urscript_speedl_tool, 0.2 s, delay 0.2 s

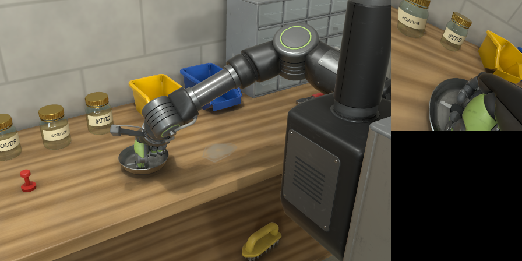R -149 569 866, -24 97 -3, -12 1 99, 11, tips 19 32 98, 21 69 98, 6 49 68, -12 47 60, -25 45 55. Camera 575, -1 49 87, 100 2 0

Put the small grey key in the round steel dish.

speedl(in_tool([0.019, -0.002, -0.072, 0.00, 0.00, 0.00]), a=5)
rq_move(221)
set_thumb([0.000, 0.000, 0.000])
set_index([0.000, 0.000, 0.000])
set_middle([0.000, 0.000, 0.000])
set_ring([0.000, 0.000, 0.000])
set_little([0.000, 0.000, 0.000])
